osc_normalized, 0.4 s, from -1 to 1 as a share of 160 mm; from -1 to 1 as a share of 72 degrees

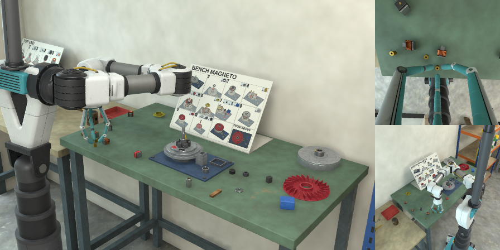R 314 -21 32, 0 0 -100, -58 -81 0, 24, tips 0 -18 199, 16 9 199, -16 9 199. Base. Camera -921 -1222 791, 79 49 -38, 53 -85 1

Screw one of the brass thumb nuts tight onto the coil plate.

[0.000, 0.003, -0.081, 0.000, 0.000, 0.000, 0.89, 0.000, 0.026, 0.000, -0.023, -0.012, 0.000, 0.023, -0.012, 0.000, 0.000, 0.000, 0.000]
